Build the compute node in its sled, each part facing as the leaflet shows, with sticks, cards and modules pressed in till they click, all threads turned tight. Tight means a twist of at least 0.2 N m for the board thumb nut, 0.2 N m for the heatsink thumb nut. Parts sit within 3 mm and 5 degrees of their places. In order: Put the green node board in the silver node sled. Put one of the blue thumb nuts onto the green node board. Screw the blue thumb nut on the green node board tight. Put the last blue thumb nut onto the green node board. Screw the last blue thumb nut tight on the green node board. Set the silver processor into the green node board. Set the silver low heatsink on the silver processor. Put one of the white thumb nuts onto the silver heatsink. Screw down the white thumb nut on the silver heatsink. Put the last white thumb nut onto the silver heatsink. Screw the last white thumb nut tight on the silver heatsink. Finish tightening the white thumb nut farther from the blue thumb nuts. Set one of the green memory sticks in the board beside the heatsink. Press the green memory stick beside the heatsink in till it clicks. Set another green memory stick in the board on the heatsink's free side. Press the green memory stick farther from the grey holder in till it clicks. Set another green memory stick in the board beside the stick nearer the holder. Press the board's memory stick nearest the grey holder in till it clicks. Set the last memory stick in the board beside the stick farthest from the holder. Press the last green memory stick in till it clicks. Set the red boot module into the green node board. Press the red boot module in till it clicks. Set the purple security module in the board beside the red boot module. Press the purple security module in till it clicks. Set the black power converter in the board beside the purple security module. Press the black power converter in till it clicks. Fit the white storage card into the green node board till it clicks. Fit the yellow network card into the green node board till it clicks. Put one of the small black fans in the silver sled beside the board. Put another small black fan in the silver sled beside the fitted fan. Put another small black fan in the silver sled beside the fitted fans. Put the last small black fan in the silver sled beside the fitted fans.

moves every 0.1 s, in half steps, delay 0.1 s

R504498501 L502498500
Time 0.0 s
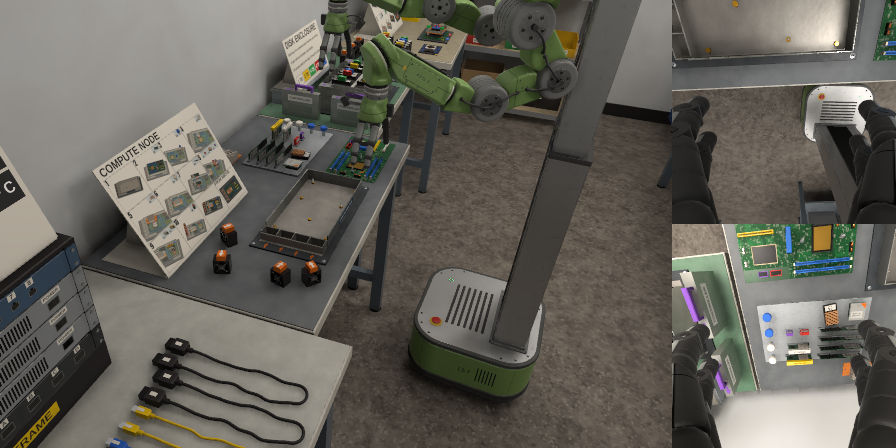C535 R504634678500600500461500408126t518426647i518574647m482574647r482426647e580588675 L529657569500600500539500592126t518574647i518426647m482426647r482574647e600622579

R508506499t500506500i500494500m500494500r500506500 L492498499
R515520496t500512500i500489500m500489500r500511500 L476498497
R524544487500498500500t500511500i500489500m500489500r500511500 L463500477500494500500
R535570478500496500500t500509499i500489499m500489499r500511499 L453502445500486500500
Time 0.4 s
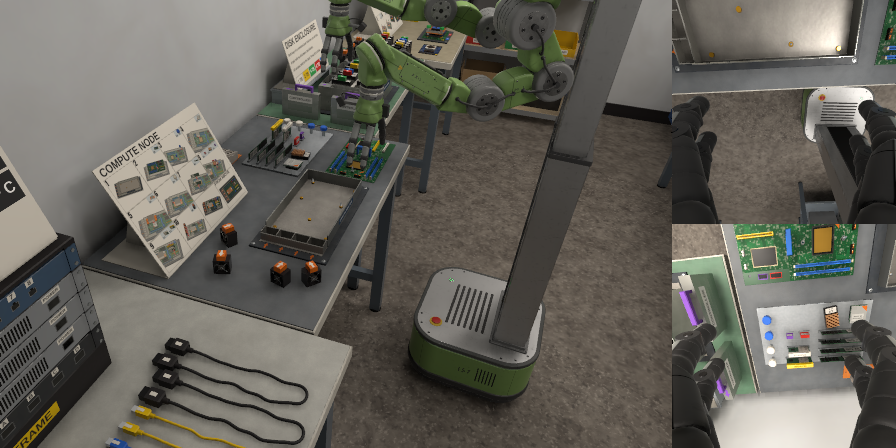C535 R506637678500600500461500408115t518435647i518565647m482565647r482435647e581590675 L525657568500600500539500592126t518574647i518426647m482426647r482574647e598622579

R544586474t500506500i500489500m500489500r500511500 L469504417500478502500
R548588472500498500500t500505500i500489500m500489500r500511500 L497504401500472502500
R550588472500496500500t500506500i500488500m500488500r500512500 L520506394500470502500
R550590472500496500500t500507500i500489500m500489500r500511500 L532504393498468502500
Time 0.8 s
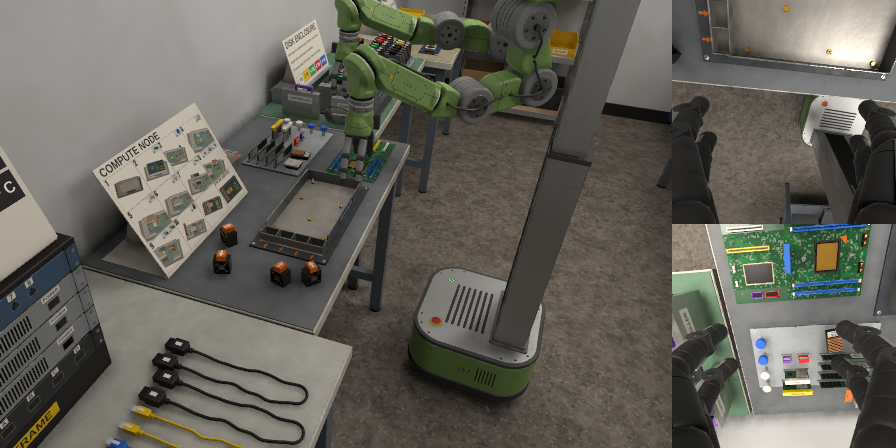C535 R516658671500600500464500407091t518444647i518551647m482551647r482449647e593610671 L520659547500600501519499598126t518574647i518426647m482426647r482574647e589622572

R548592472498496500500t500508500i500489500m500489500r500511500 L540504396498468500500
R546592474t500508500i500488500m500488500r500512500 L545502401498468500500
R544590476500496500500t500508500i500488500m500488500r500512500e544552490 L551502404498468502500
R544588476t500509500i500488500m500488500r500512500 L560502409498468500500
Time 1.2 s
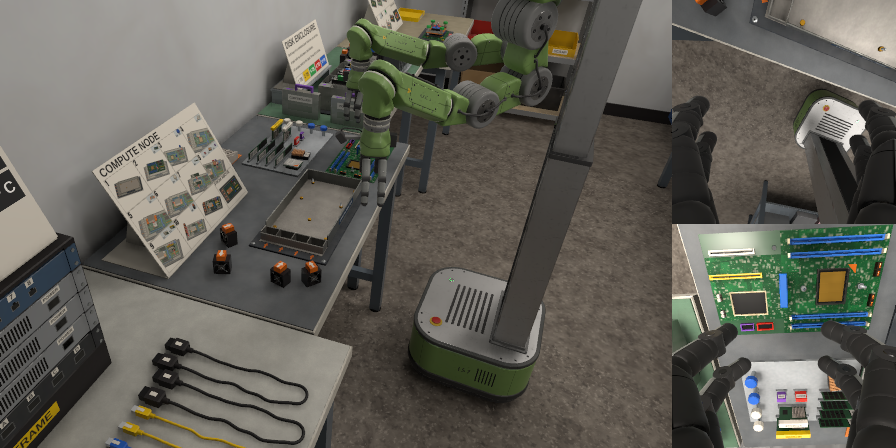C535 R526679665500600500467500406067t518454647i518537647m482537647r482463647e603624669 L530660525500600501495499600126t518574647i518426647m482426647r482574647e591622565

R535572480500498500500t500509500i500488500m500488500r500512500e523528497 L570500414498468500500e517508476
R524550489t500511500i500489500m500489500r500511500e519524496 L577498419498468500500e519506478
R513526496t500512500i500494500m500494500r500506500e508514499 L581498424498470500500e521504479
R506510501t500512500i500496500m500496500r500504500 L582498428498470500500e521502479
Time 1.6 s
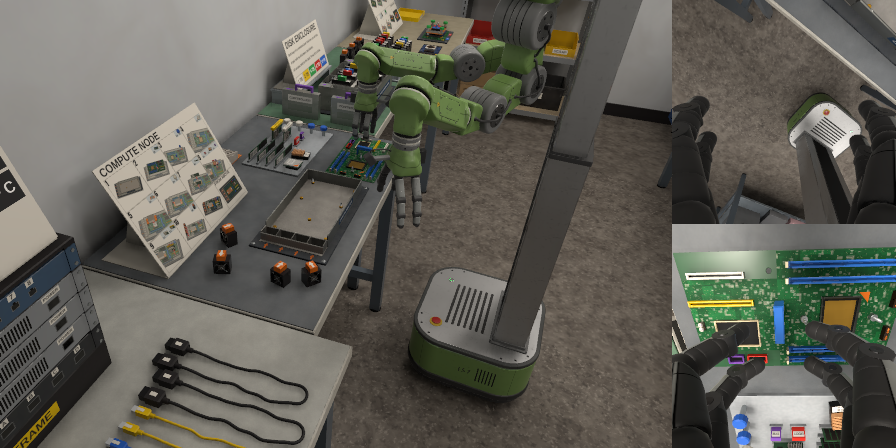C535 R531691662500600500467500405045t518465647i518526647m482526647r482474647e608629668 L544661508500600501474499597126t518574647i518426647m482426647r482574647e594623561

Rt500502499i500497499m500497499r500503499 L584496432498470500500e519500480
Rt500510497i500482494m500482494r500518494 L583498436498470498500e519496478
R502498500t500503500i500499500m500499500r500501500 L569498449498476498500e517494480
Ri500503501m500503501r500497501e498504500 L549498464498484500500e512492487
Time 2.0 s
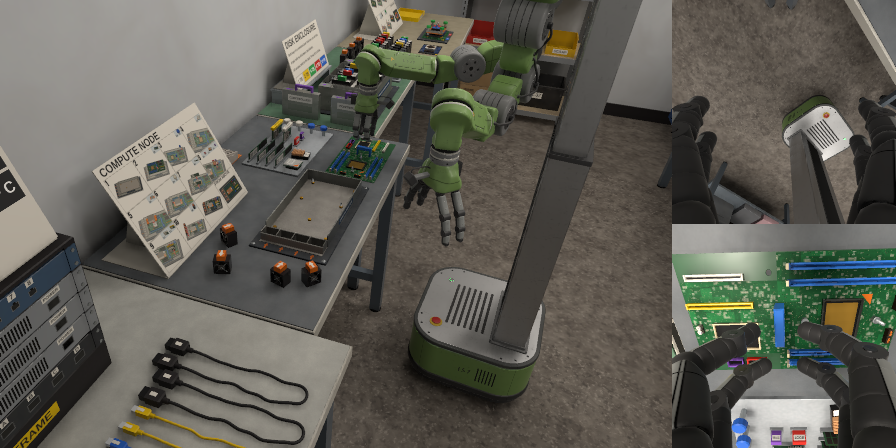C535 R531691662500600500467500405025t518475645i518516644m482516644r482484644e608630668 L561660494500600500453500588126t518574647i518426647m482426647r482574647e599622557

Rt500502500i500501500m500501500r500499500 L531500482500490500500e507496493
Rt500501501i500504501m500504501r500496501 Le500500498
Rr500497501 L504498501
hold
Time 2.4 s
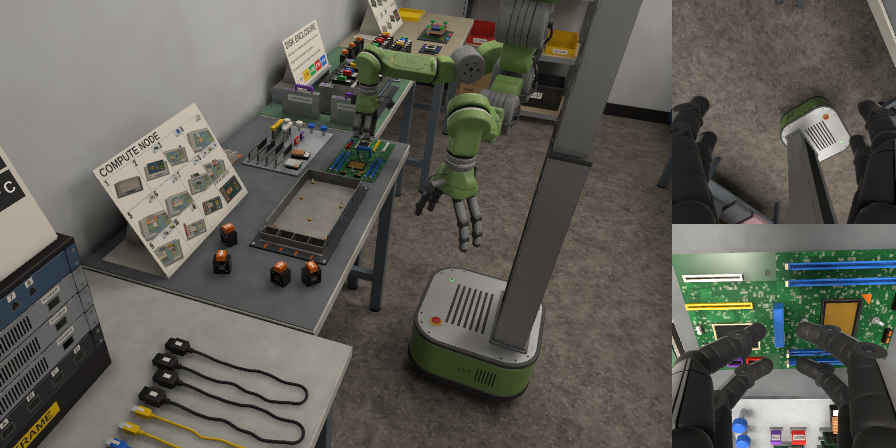C535 R531691662500600500467500405027t518477646i518520646m482520646r482480646e608630668 L566660490500600501448499585126t518574647i518426647m482426647r482574647e600621555

hold
Ri500501500m500501500
hold
R504498501 L504496503
hold
R504498503
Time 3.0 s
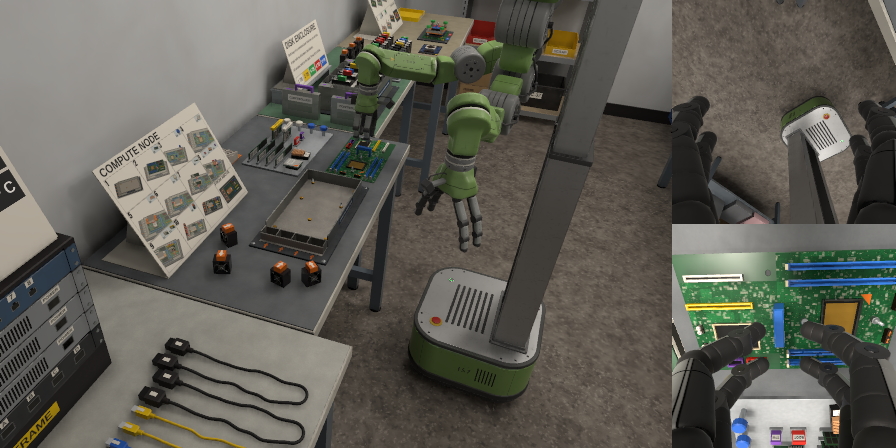C535 R531691662500600500467500405030t518477647i518523646m482523646r482477647e608630668 L566660490500600500448500585126t518574647i518426647m482426647r482574647e600621555

hold
hold
R502500500 L504500501
R502510500e500512500 L504510501e500514500
R504524501e500528500 L502524502e500528500
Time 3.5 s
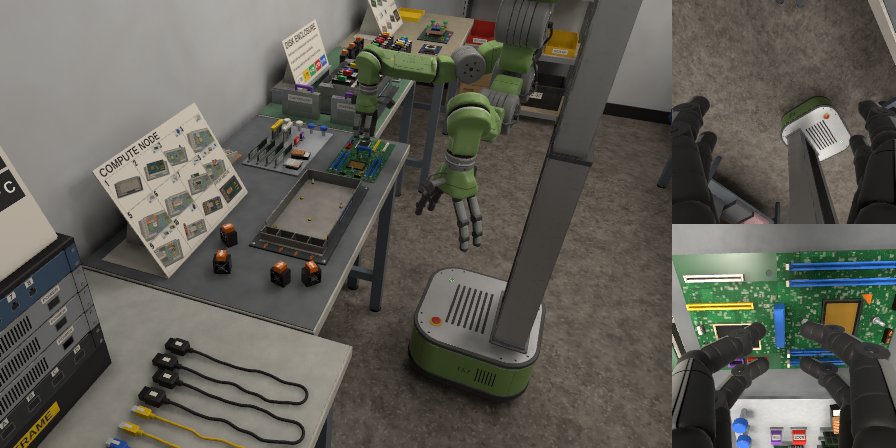C535 R531691662500600500467500405030t518477647i518523646m482523646r482477647e608630668 L566660490500600500448500585126t518574647i518426647m482426647r482574647e601621555

R504532501e500536500 L502532502e498536500
R502526500e498530500 L502526500e500530500
R502514502 L502514500
hold
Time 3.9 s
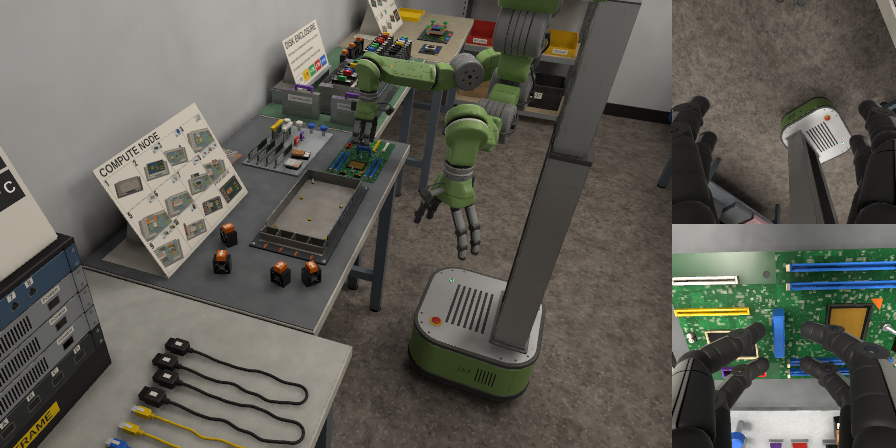C535 R531697662500600500467500405030t518477647i518523646m482523646r482477647e608637668 L566666490500600500448500585126t518574647i518426647m482426647r482574647e600628555

hold
hold
hold
R503510504
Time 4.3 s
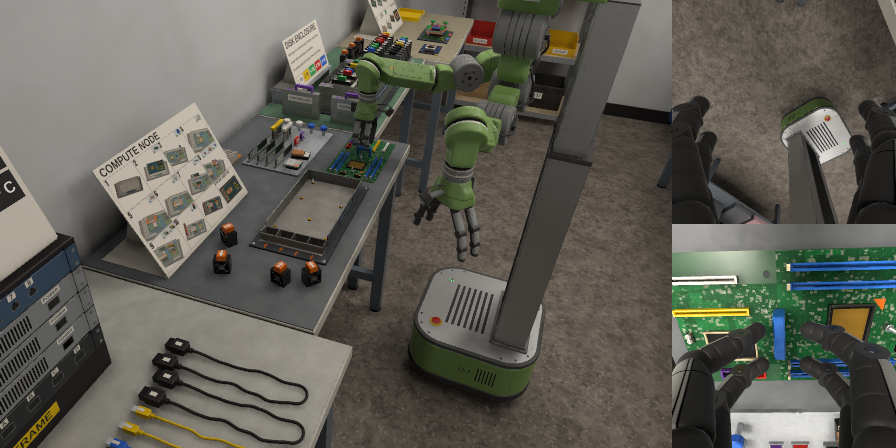C535 R531698662500600500467500405030t518477647i518523646m482523646r482477647e608637668 L566667490500600500448500585126t518574647i518426647m482426647r482574647e600628555

R505520507
R505524505
R504522503
R502514502
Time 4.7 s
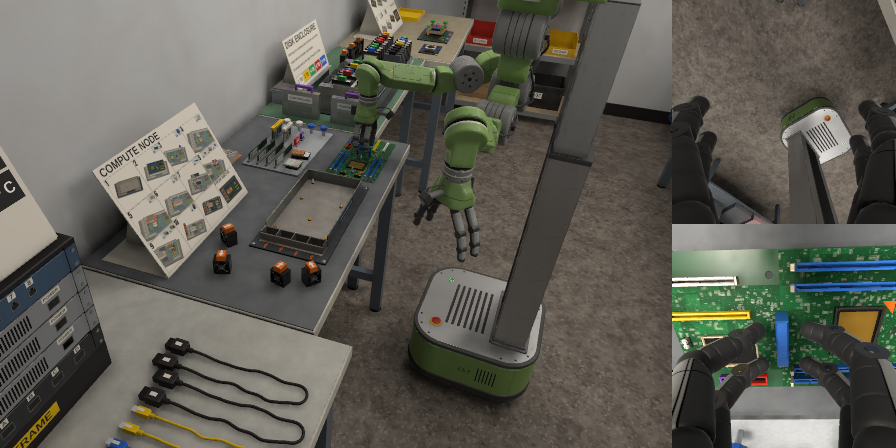C535 R532701663500600500467500405030t518477647i518523646m482523646r482477647e609639669 L566667490500600500448500585126t518574647i518426647m482426647r482574647e600628555

hold
hold
Rt500504500i500498500m500498500r500503500
Rt500506500i500495500m500495500r500505500
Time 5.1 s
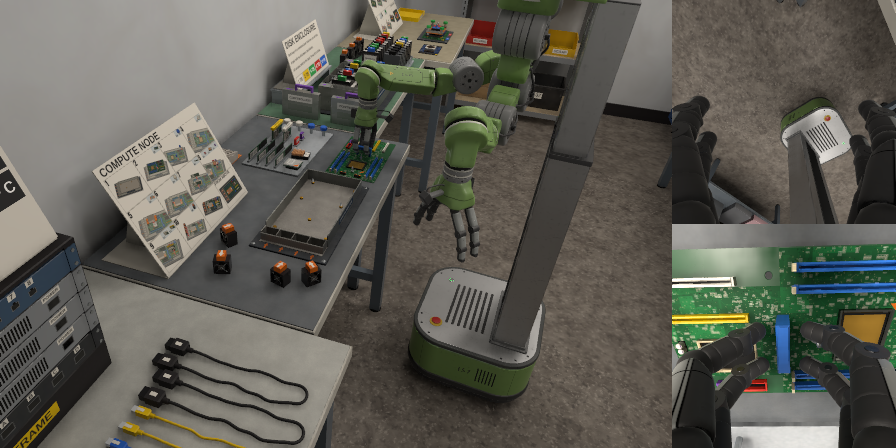C535 R532703663500600500467500405029t518477647i518522646m482522646r482478647e609639669 L566667490500600500448500585126t518574647i518426647m482426647r482574647e600628555

Rt500506500r500506500
Rt500506500i500495500m500495500r500506500
Rt500506500i500495500m500495500r500506500
Rt500506500i500495500m500495500r500506500
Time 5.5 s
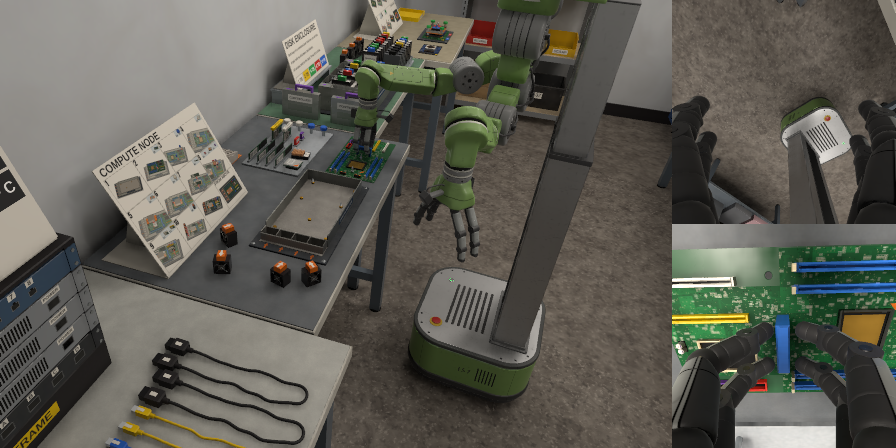C535 R532703663500600500467500405015t518485647i518517646m482517646r482484647e609639669 L566667490500600500448500585126t518574647i518426647m482426647r482574647e600628555

Rt500506500i500495500m500495500r500506500
Rt500501499i500495500m500495500r500506500
Ri500495500m500495500r500501499
Rt500510496i500490496m500490496r500512495
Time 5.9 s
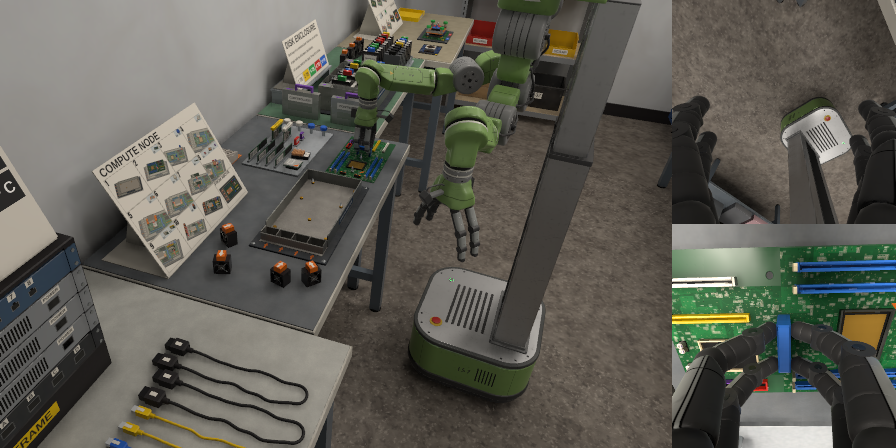C535 R532703663500600500467500405010t518487647i518513647m482513647r482487648e609639669 L566667490500600500448500585126t518574647i518426647m482426647r482574647e600628555

Rt500525488i500471483m500471483r500532481
Rt500537477i500457467m500457467r500547464
R502496500t500538473i500453461m500453461r500549458
R502482500r500548459
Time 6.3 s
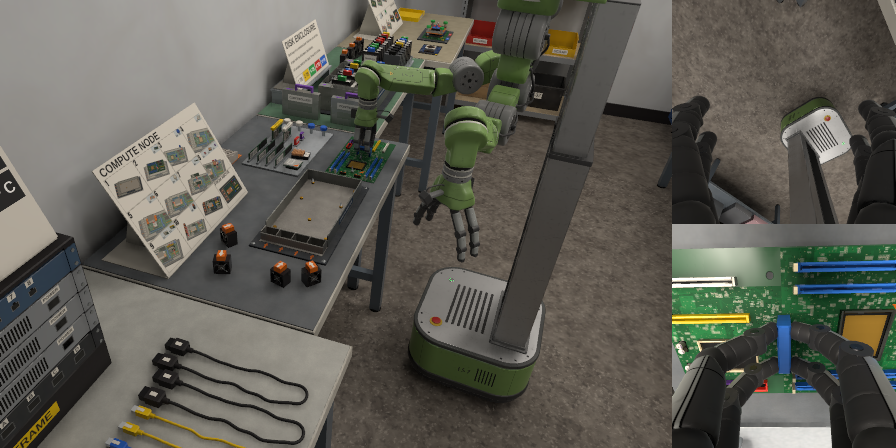C535 R532703663500600500467500405005t518490646i518511646m482511646r482490646e609639669 L566667490500600500448500585126t518574647i518426647m482426647r482574647e600628555

R502468500i500453461r500547460 L504498501
R502460500t500536474
R502460500t500536475m500453461r500547461
R502472500
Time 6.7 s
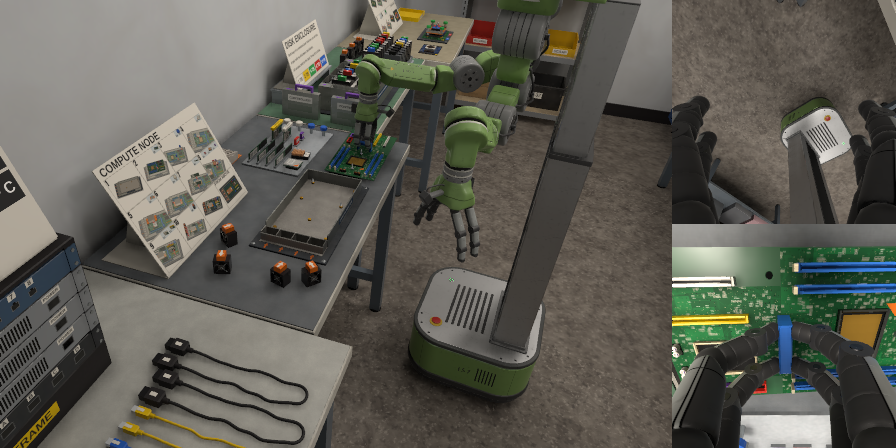C535 R532697663500600500467500405005t519491646i518512646m482511646r482490646e609637669 L566667490500600500448500585126t518574647i518426647m482426647r482574647e601628555

hold
hold
hold
R502482500
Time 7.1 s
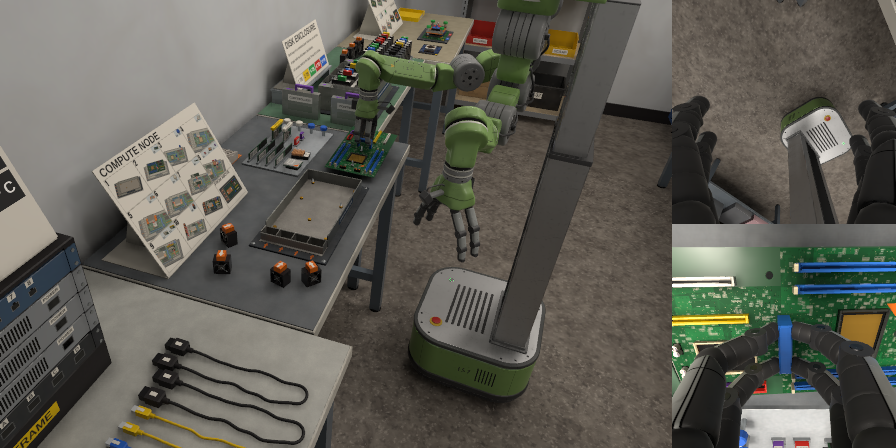C535 R532696663500600500467501405005t519491646i518512646m482511646r482490646e609637669 L566667490500600500448500585126t518574647i518426647m482426647r482574647e601628555

R502466500
R503442494
R508428485498500500500
R514440457496502501500
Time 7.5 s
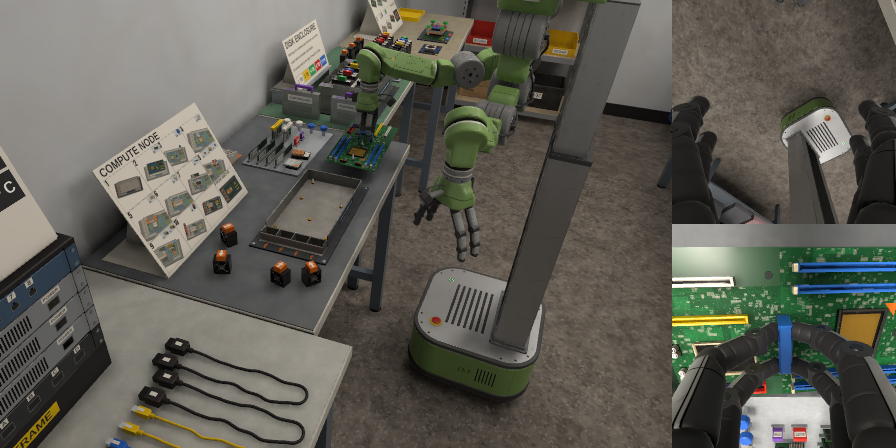C535 R532687662500600500467500405005t519491646i518512646m482511646r482490646e609634668 L566667490500600500448500585126t518574647i518426647m482426647r482574647e601628555

R520464428494504501500t500535475i500452459m500453460
R522480412494504501500
R522488410494504503500
R522494412494504503500
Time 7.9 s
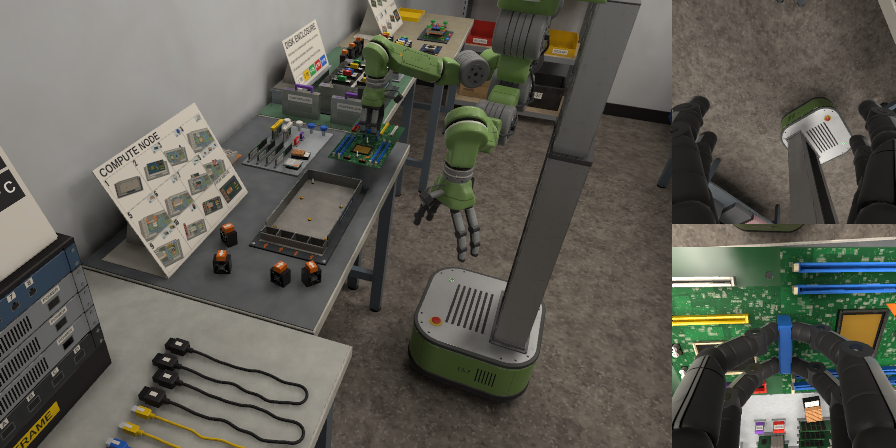C535 R535680646499600497465497406005t519491646i518512646m482511646r482490646e610632664 L566667490500600500448500585126t518574647i518426647m482426647r482574647e601628555

R520494422494504501500
R516494442
R513494463496502501500
R508496485
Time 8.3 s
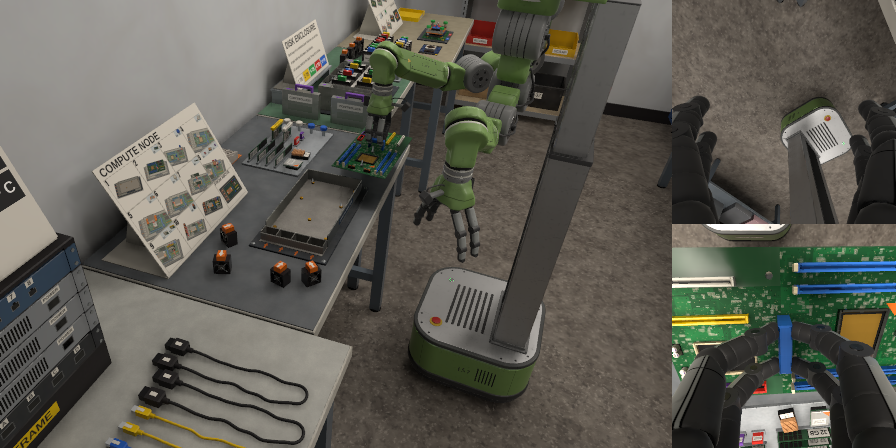C535 R539680631498600495463494407005t519491646i518512646m482511646r482490646e612634659 L566667490500600500448500585126t518574647i518426647m482426647r482574647e601628555

R504496497
hold
hold
hold
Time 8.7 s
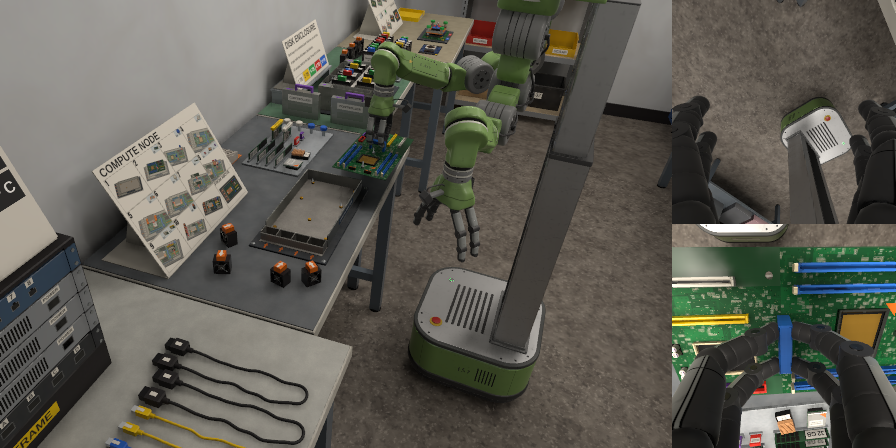C535 R539680629498600494462493408005t519491646i518512646m482511646r482490646e612634658 L566667490500600500448500585126t518574647i518426647m482426647r482574647e601628555

B503505501
B507515503
Rt500535476r500546462 B513526505
B517535506
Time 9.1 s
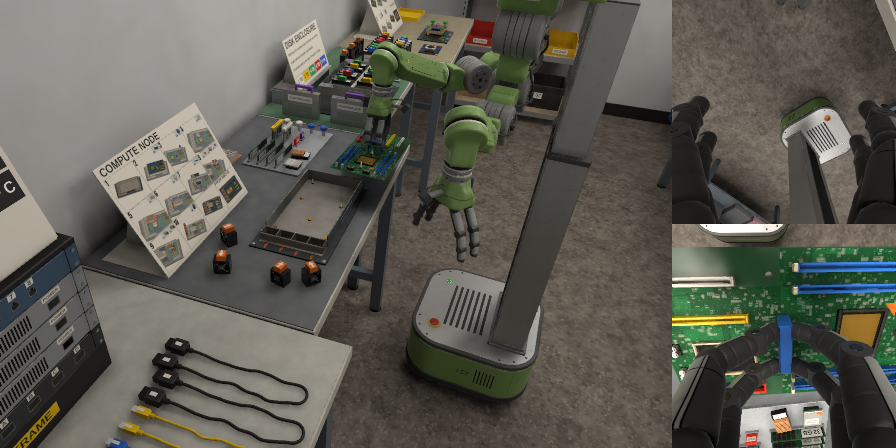C535 R537680627497600493463493407005t519491646i518512646m482511646r482490646e610634656 L565666488500600500447500585126t518574647i518426647m482426647r482574647e598628553

B521543508
B523548509
B525551510
B525552510
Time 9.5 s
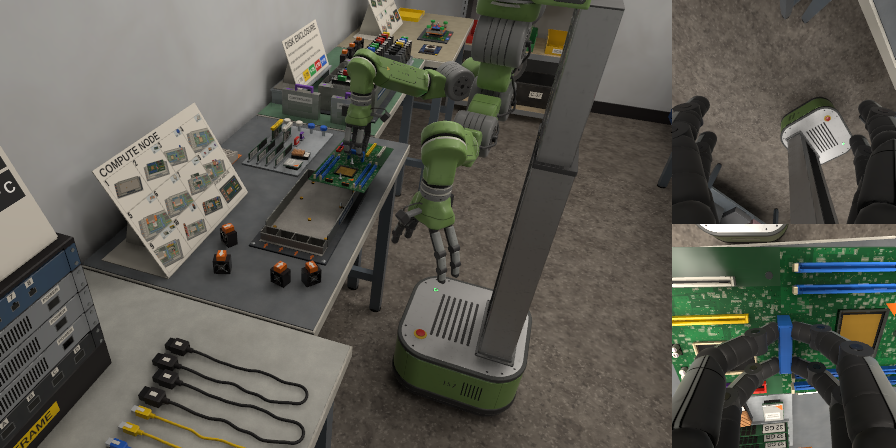C535 R517680606498600494466493406005t519491646i518512646m482511646r482490646e589634637 L548667468500600500445500583126t518574647i518426647m482426647r482574647e581628534

B524551509
B523547508
L506496503 B520541508
B516534507
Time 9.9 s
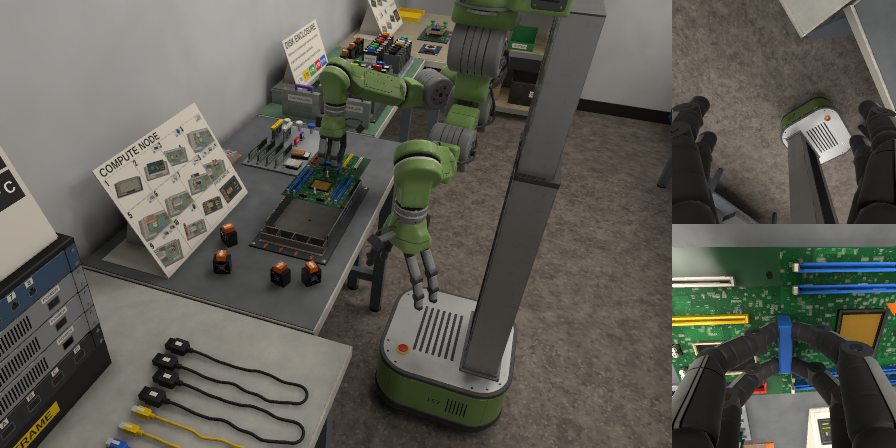C535 R502680589498600494468493406005t519491646i518512646m482511646r482490646e575634624 L537667451500600501443500582126t518574647i518426647m482426647r482574647e569628520

B512525505
B507514502
hold
hold
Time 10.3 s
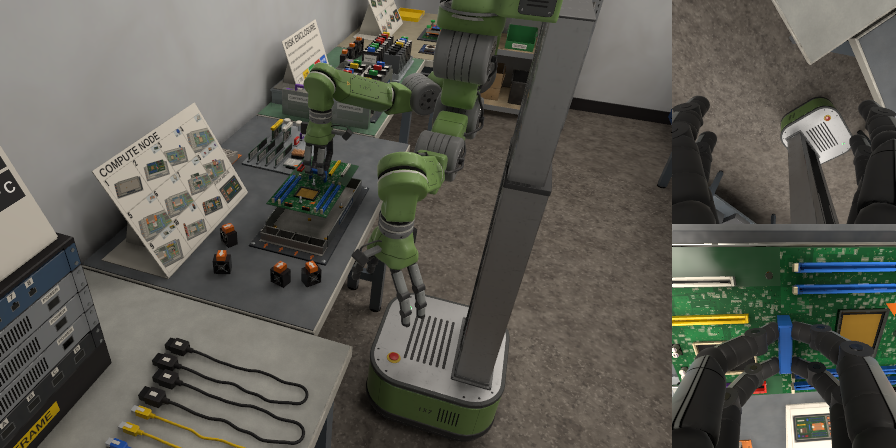C535 R494680580498600494469494405005t519491646i518512646m482511646r482490646e566635615 L531668443500600501442500581126t518574647i518426647m482426647r482574647e561628511

Rt500534477i500452458m500453459r500546463
hold
hold
hold
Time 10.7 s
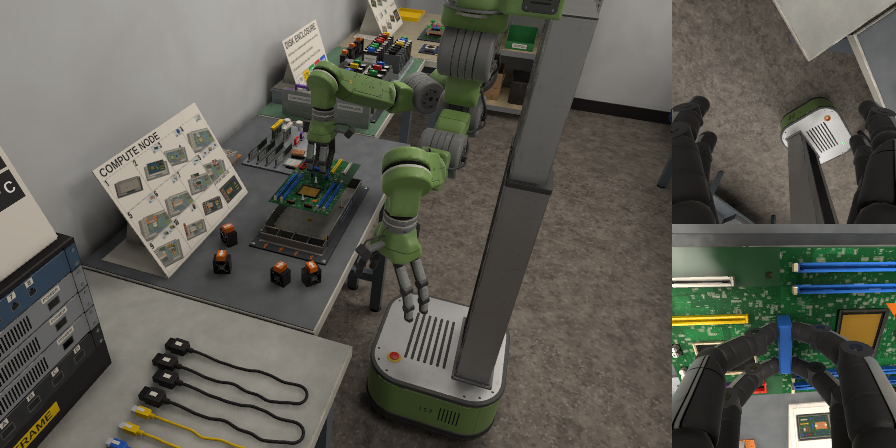C535 R495680581498600493469493405005t519491646i518511646m482511646r482490646e566634615 L532666444500600500442500581126t518574647i518426647m482426647r482574647e561628511

hold
hold
hold
hold
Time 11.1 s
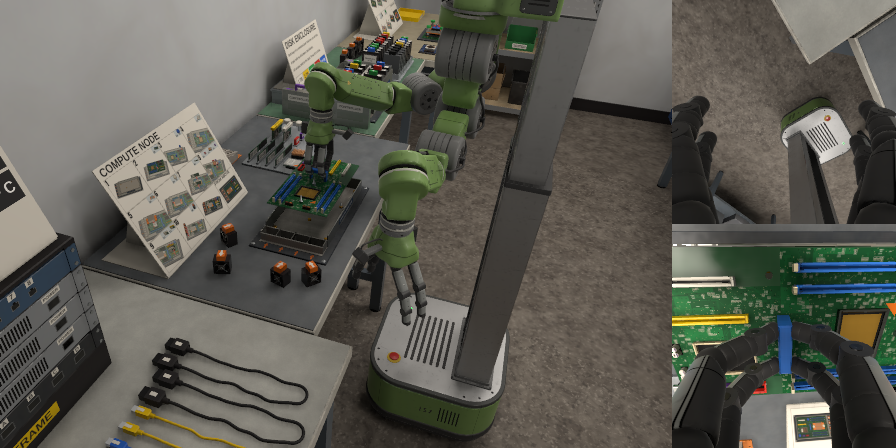C535 R495680580498600494469493405005t519491646i518511646m482511646r482490646e566634614 L531667444500600500442500582126t518574647i518426647m482426647r482574647e561628511

R504506501
R502518498
R503532496
R503542496
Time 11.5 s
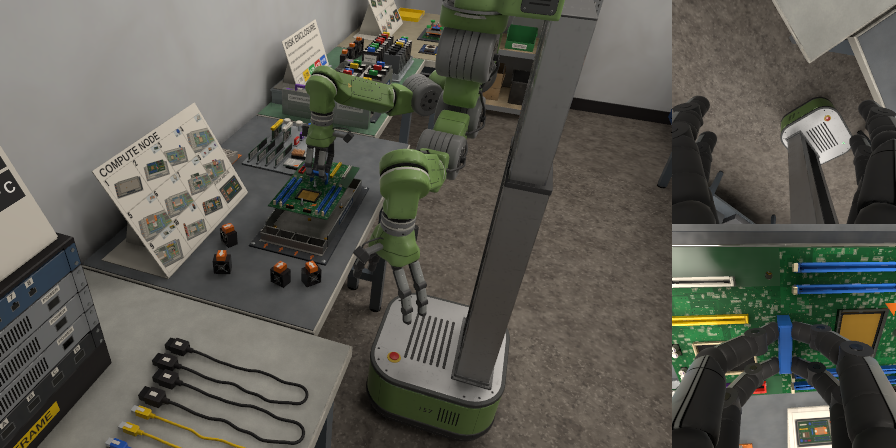C535 R495683580498600494469493405005t519491646i518511646m482511646r482490646e566636614 L531667444500600500442500581126t518574647i518426647m482426647r482574647e561628511

R504548499
R504544499
R504534499i500452456m500453458
R504522499
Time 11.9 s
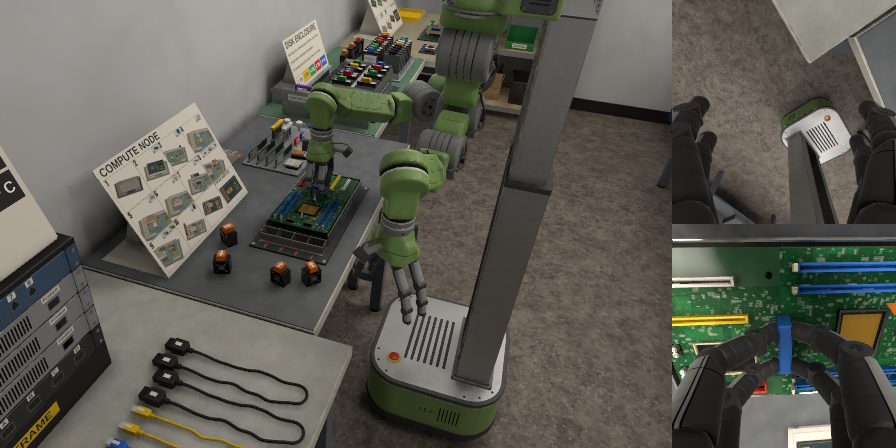C535 R495694580498600494469493405005t519491646i518511646m482511646r482490646e567640615 L531667444500600500442500582126t518574647i518426647m482426647r482574647e561628511

R504510499
hold
hold
hold
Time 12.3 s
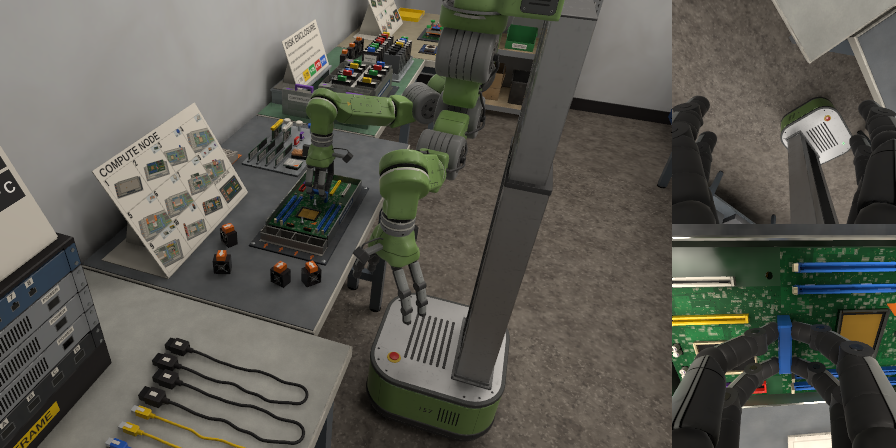C535 R495697579498600494469493405005t519491646i518511646m482511646r482490646e567642615 L531667444500600500442500581126t518574647i518426647m482426647r482574647e561628511

R503502505500498500500
R503510507
R503516505500500500500
R505518503t499533479i500452457
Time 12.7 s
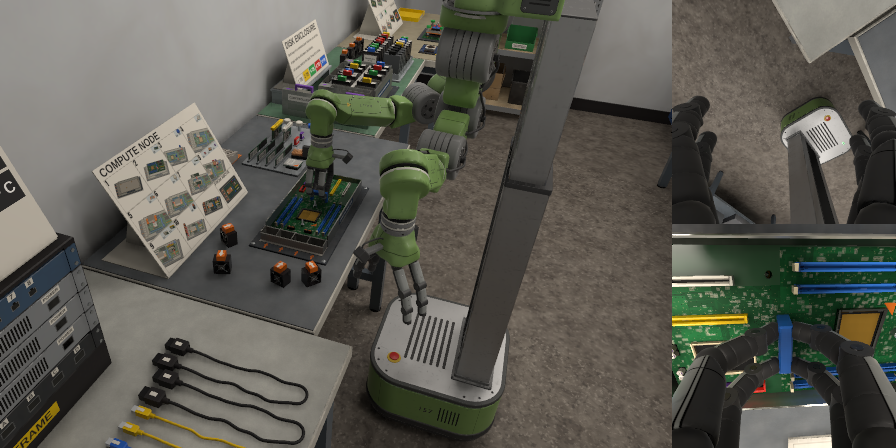C535 R495698580498600494470494405005t519491646i518512646m482511646r482490646e567642615 L531667444500600500442500581126t518574647i518426647m482426647r482574647e561628511

R505518503
hold
hold
R505510503
R505504503
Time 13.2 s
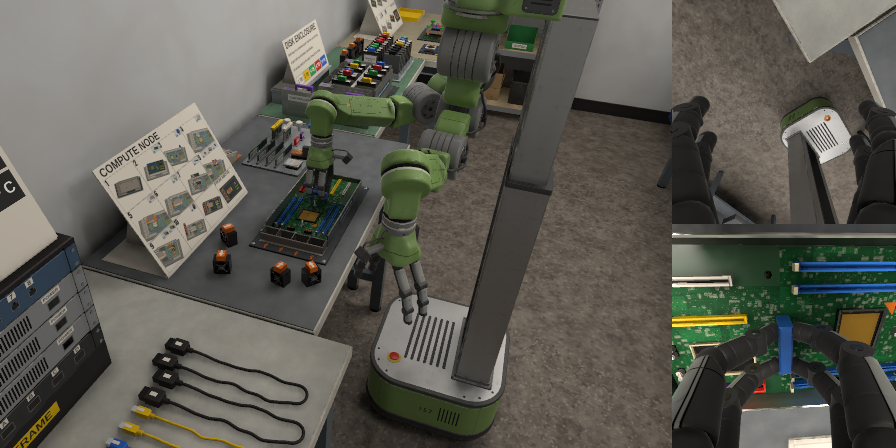C535 R495698580498600494469494405005t518491646i518512646m482511646r482490646e567642615 L532667444500600500442500582126t518574647i518426647m482426647r482574647e561628511

R505496503
R505490503499500504500
R507486507496500509500
R507486507494500511500
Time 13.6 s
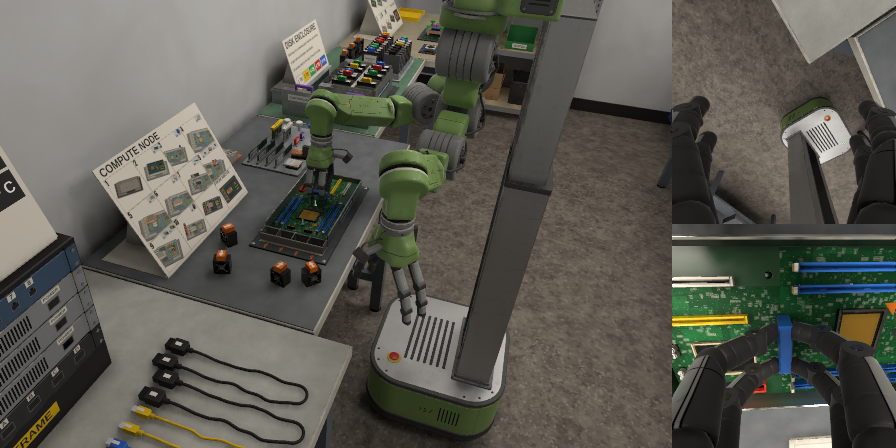C535 R496698580499600494469494405005t518491646i518512646m482511646r482490646e567642615 L531667444500600500442500582126t518574647i518426647m482426647r482574647e561628511

R505490505494500507500
hold
hold
Rt500534478i500452456m500452457r500546464
